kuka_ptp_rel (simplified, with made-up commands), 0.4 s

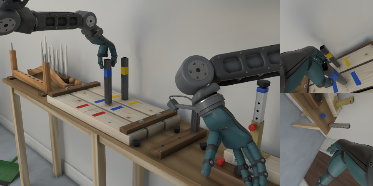R joints 0 44 -121 121 13 -104 154, -235 -246 197, -77 -11 -63, 45 -79 -41, 96, tips 15 -12 123, 21 106 124, 4 106 125, -13 107 122. L joints -5 44 -18 108 38 -50 4, 457 280 222, -2 -1 -100, -92 38 1, 45, tips 16 -16 124, 24 -76 125, 6 -77 125, -10 -41 65. Torso joints 611. Base. Camera -816 -217 565, 91 25 -33, 27 -96 1

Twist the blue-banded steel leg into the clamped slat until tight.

L: PTP_REL {A1 -2.87, A2 -24.04, A3 4.68, A4 3.62, A5 -44.07, A6 -22.39, A7 40.27}
L: GRIP(37.3)
L: SET_thumb({thumb_x 0.0, thumb_y -6.3, thumb_z -0.1})
L: SET_index({index_x 0.0, index_y 3.8, index_z -0.5})
L: SET_middle({middle_x 0.1, middle_y 4.6, middle_z -0.2})
